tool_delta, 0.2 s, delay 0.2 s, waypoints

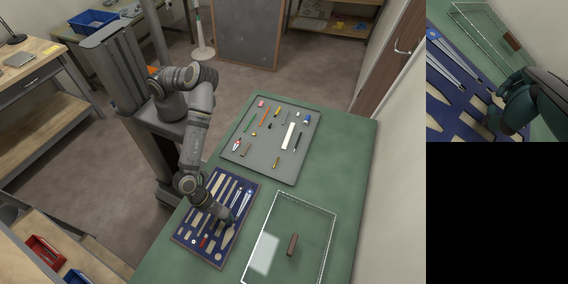R -47 755 250, 0 100 -1, 85 0 -52, 9, tips 14 24 90, 14 55 92, 5 36 62. Base. Camera 799, -8 79 61, 99 11 0

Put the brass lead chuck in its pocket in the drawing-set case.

R610526499500500500501t500500500i500500500m500500500 B500500500
